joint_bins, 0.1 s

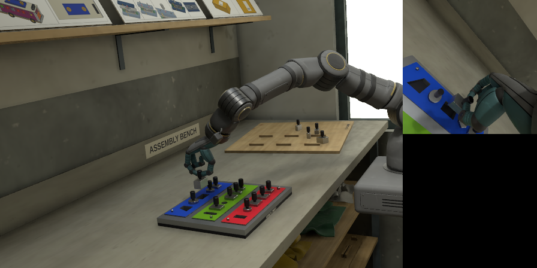R joints -27 54 46 62 -77 68 82, 499 411 76, 4 -1 -100, 100 -4 4, 3, tips 15 27 90, 16 48 92, 5 37 53. Torso joints 442. Base. Camera -134 1381 433, 52 -83 -21, -85 -51 -10

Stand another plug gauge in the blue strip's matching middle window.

128 128 127 129 128 127 129 0 128 128 128 128 128 128 128 128 128 128 128 128 128
